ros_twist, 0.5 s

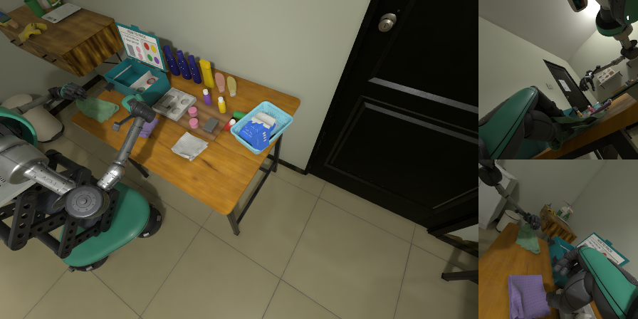R 438 -266 853, 15 40 -90, 32 85 43, 40, tips 15 20 124, 21 74 125, 4 75 125, -12 75 122, -27 77 109. L 450 195 748, 17 -92 -36, -7 35 -93, 0, tips 16 -38 125, 22 -51 126, 3 -46 125, -13 -47 122, -28 -48 109. Base. Camera 97 -1014 1528, 42 30 -86, 47 -88 -7

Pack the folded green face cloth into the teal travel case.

right_twist: {linear: {x: 0.000, y: 0.000, z: 0.000}, angular: {x: 0.00, y: 0.00, z: 0.00}}
right_gripper: {position: 0.040}
right_thumb: {thumb_x: 0.000, thumb_y: 0.000, thumb_z: 0.000}
right_index: {index_x: 0.000, index_y: 0.000, index_z: 0.000}
right_middle: {middle_x: 0.000, middle_y: 0.000, middle_z: 0.000}
right_ring: {ring_x: 0.000, ring_y: 0.000, ring_z: 0.000}
right_little: {little_x: 0.000, little_y: 0.000, little_z: 0.000}
left_twist: {linear: {x: 0.005, y: -0.022, z: 0.089}, angular: {x: 0.46, y: 0.08, z: 0.04}}
left_gripper: {position: 0.000}
left_thumb: {thumb_x: 0.000, thumb_y: 0.000, thumb_z: 0.000}
left_index: {index_x: 0.000, index_y: 0.000, index_z: 0.000}
left_middle: {middle_x: 0.000, middle_y: 0.000, middle_z: 0.000}
left_ring: {ring_x: 0.000, ring_y: 0.000, ring_z: 0.000}
left_little: {little_x: 0.000, little_y: 0.000, little_z: 0.000}
cmd_vel: {linear: {x: 0.000, y: 0.000}, angular: {z: 0.000}}
